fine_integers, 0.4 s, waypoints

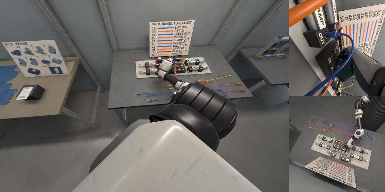R 338 -697 52, -33 -59 -74, 87 -49 1, 2, tips 16 34 107, 18 57 109, 6 45 63, -10 43 56, -22 42 51. Base. Head -45 60. Camera 36 -50 695, 35 -35 -87, -71 -71 0
33806,-69674,5177,22734,13221,-8739,241,1555,3375,10654,1823,5726,10913,643,4507,6260,-1031,4284,5561,-2192,4200,5082,0,0,0,-7837,10468

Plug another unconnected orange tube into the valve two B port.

33569,-69541,3426,22848,13190,-8777,0,2046,5661,9271,2322,3614,9318,643,4505,6300,-1064,4213,5611,-2142,4171,5146,-3,-12,3,-7834,10467
